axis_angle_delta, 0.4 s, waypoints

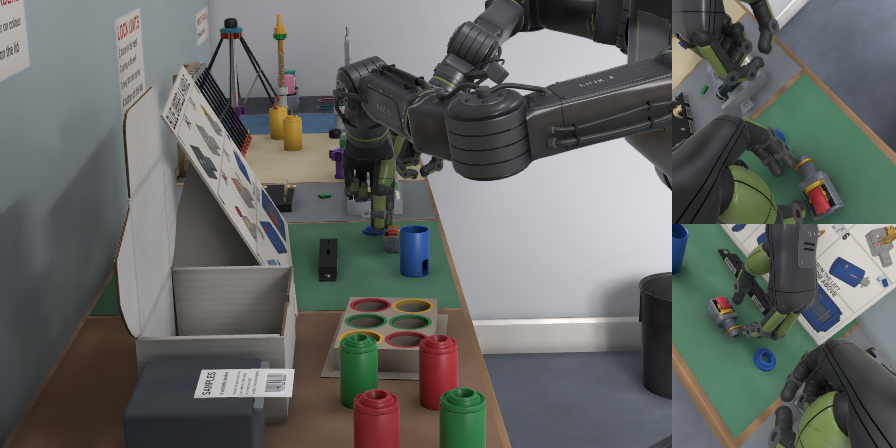R 401 -184 68, 0 1 -100, 91 42 1, 0, tips 17 37 106, 19 57 108, 7 44 74, -10 40 66, -21 40 59. L 464 -60 38, 2 17 -99, 8 98 17, 31, tips 15 -24 125, 24 -70 125, 6 -70 125, -9 -40 66, -21 -39 60. Base. Camera 504 1505 486, 2 -96 -28, -100 -1 -2

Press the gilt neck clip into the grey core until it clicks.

right position: -0.1 0.0 0.0; gripper: 0.0; thumb: 0.0 0.0 0.0; index: 0.0 -0.1 -0.1; middle: 0.0 0.0 0.0; ring: 0.0 0.0 0.0; little: 0.0 0.0 -0.1
left position: -0.1 -0.2 1.4; rotation: -0.30 -0.20 0.93 0.4; gripper: 3.1; thumb: 0.0 0.0 0.0; index: 0.0 0.0 0.0; middle: 0.0 0.0 0.0; ring: 0.0 0.0 0.0; little: 0.1 0.0 -0.1
base: 0.0 -0.1 0.0
